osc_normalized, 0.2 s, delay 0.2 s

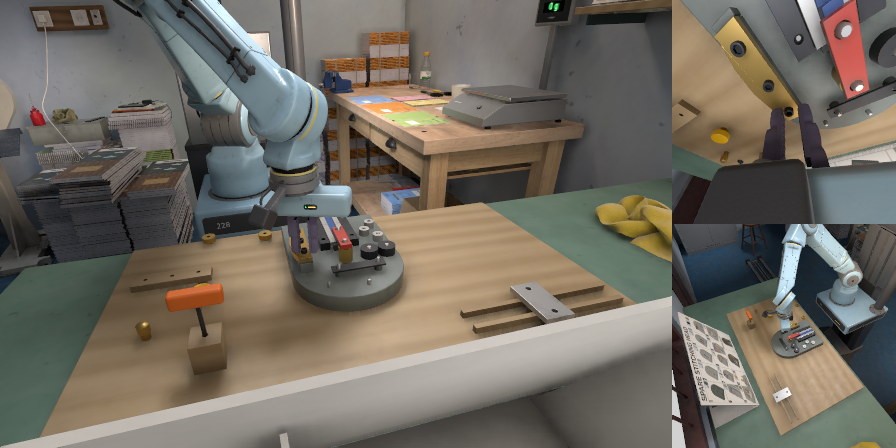R 528 94 76, 0 0 -100, 34 94 0, 15. Camera 1021 46 349, -88 19 -44, 23 97 -4

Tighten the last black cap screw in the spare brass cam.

[0.000, 0.000, 0.000, -0.001, -0.001, 0.004, 1.00]
